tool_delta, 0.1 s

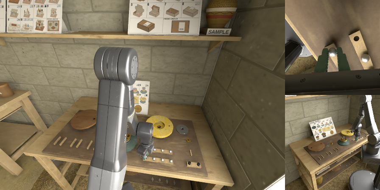R 16 686 397, 0 100 0, 52 0 86, 17. Base. Camera 730, 0 54 84, 100 0 0

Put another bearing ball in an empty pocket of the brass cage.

R522508475499501495494 B500500500
